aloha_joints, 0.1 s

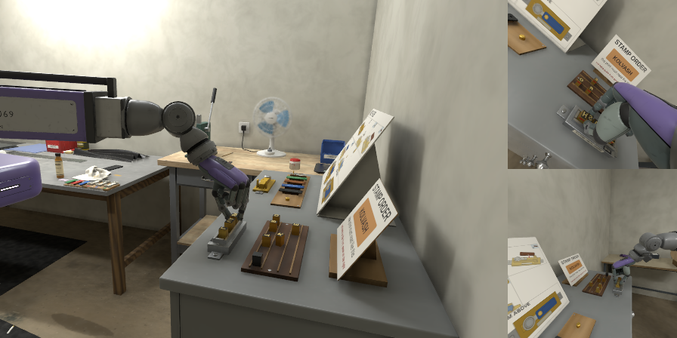R joints -26 89 30 -16 -54 26, 632 251 995, 2 0 -100, 100 10 2, 0, tips 15 38 121, 16 64 122, 7 32 70, -8 29 65, -16 31 57. Torso joints 706. Base. Camera 870 -349 1260, -30 92 -24, 95 32 4
[-0.454, 1.556, 0.030, -0.275, -0.934, 0.450, 0.00, 0.015, 0.038, 0.121, 0.016, 0.064, 0.122, 0.007, 0.032, 0.070, -0.008, 0.029, 0.065, -0.016, 0.031, 0.057, 0.706, 0.000, 0.000, 0.000]

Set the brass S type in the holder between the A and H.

[-0.453, 1.553, 0.030, -0.275, -0.932, 0.450, 0.00, 0.015, 0.044, 0.119, 0.017, 0.057, 0.121, 0.007, 0.032, 0.071, -0.008, 0.029, 0.064, -0.016, 0.031, 0.057, 0.706, 0.000, 0.000, 0.000]
